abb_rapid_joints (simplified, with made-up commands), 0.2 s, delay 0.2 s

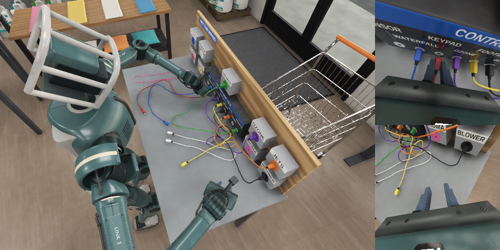R joints 111 93 -122 120 -85 42 -19, 428 -335 999, 50 41 -76, 64 -77 0, 32. L joints 77 44 -98 89 -137 50 66, 621 235 909, 64 0 -77, 0 -100 0, 14. Torso joints 442. Base. Camera 188 -544 1824, 20 54 -82, 94 -34 1
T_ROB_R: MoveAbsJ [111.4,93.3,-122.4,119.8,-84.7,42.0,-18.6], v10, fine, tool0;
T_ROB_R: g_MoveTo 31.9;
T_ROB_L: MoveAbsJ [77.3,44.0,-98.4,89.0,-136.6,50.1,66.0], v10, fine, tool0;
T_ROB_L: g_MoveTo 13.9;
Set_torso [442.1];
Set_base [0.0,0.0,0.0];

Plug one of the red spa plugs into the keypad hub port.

T_ROB_R: MoveAbsJ [111.3,93.0,-122.5,119.6,-84.6,41.8,-18.7], v10, fine, tool0;
T_ROB_L: MoveAbsJ [78.3,41.9,-99.9,84.7,-134.5,47.9,64.6], v100, fine, tool0;
T_ROB_L: g_MoveTo 0.0;
Set_base [-0.1,0.0,0.0];
